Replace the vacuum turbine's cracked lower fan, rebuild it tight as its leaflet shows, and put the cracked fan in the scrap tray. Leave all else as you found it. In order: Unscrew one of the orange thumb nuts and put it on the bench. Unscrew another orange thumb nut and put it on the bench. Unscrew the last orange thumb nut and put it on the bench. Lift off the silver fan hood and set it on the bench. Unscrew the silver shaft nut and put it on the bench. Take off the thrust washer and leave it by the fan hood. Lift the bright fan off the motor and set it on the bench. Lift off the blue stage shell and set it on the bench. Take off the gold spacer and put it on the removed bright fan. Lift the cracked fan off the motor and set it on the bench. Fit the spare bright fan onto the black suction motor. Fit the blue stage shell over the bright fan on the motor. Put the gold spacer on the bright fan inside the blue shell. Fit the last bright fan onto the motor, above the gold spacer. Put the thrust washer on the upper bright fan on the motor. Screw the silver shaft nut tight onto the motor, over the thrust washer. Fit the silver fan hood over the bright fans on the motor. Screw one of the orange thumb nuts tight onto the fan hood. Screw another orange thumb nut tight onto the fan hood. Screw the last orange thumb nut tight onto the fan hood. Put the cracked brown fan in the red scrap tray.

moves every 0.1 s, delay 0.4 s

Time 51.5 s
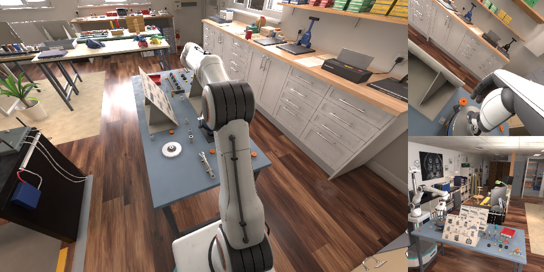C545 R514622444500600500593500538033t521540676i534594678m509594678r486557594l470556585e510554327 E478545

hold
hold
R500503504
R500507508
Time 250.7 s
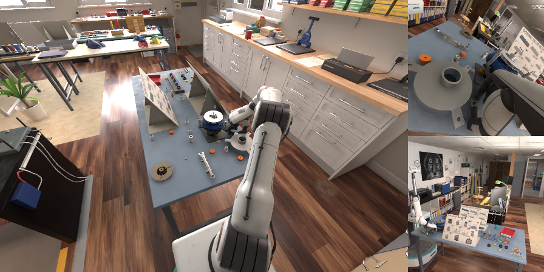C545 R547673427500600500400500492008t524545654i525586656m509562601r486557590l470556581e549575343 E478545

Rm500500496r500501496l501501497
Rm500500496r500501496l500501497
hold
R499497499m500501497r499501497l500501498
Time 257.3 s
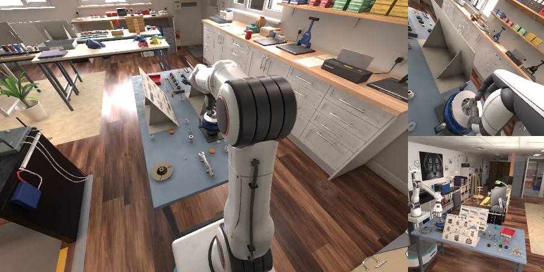C545 R513632426500600501561499580008t524546655i525586656m509564589r486561580l469559573e518537300 E478545

hold
R501501501
R500499502
R499499501
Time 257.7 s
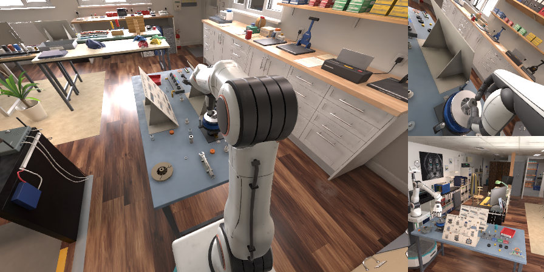C545 R514632427500600501561499579008t524546655i525586656m509564589r486561580l469559573e518537300 E478545

R498499501
R498499501
R497499500
R497499499
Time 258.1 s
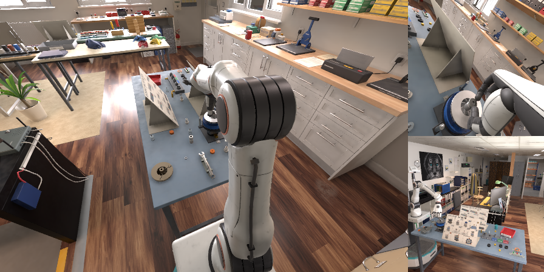C545 R514633427500600500561500579008t524546655i525585657m509564589r486561580l469559573e518538301 E478545

R497499498
R498499497t504509497i502490495
R499499498
R500499499
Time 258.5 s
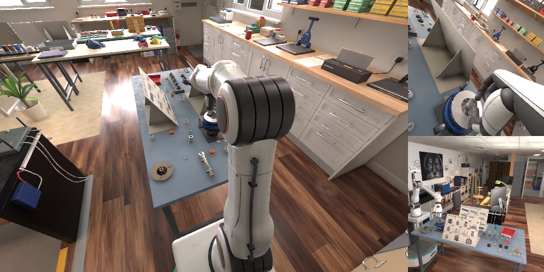C545 R513633427500600501561499579008t523546655i525586657m509564589r486561580l469559573e518538301 E478545

R500501500
R500502499
hold
hold
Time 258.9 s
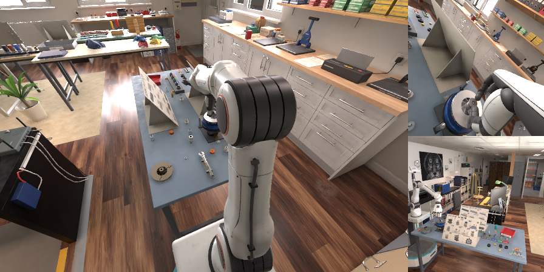C545 R513633427500600501561499579007t525546655i525586657m509564589r486561580l469559573e518537300 E478545

hold
R499502500
R499505500
R499506499
R499505499
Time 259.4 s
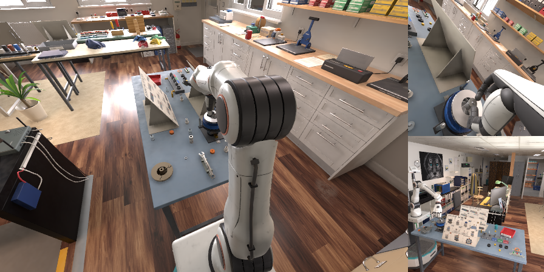C545 R513633427500600501561499579007t525546655i525586657m509564589r486561580l469559573e518538301 E478545

hold
hold
Rt501505498i501495498
Rt500501500i500499500
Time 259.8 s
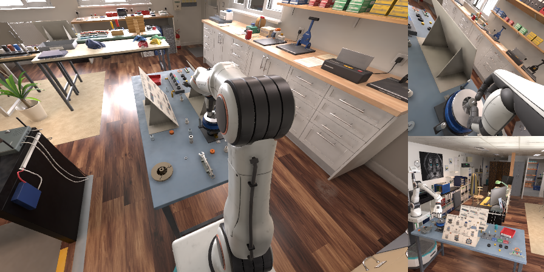C545 R513635427500600501561499579008t525546656i525586657m509564589r486561580l469559573e518538301 E478545

Rt500499500i500501500
Rt500498500i500502500
Rt501497500i500503500
Rt500496500i499503500
Rt500491500i499509500m500499506r500499502l500499502
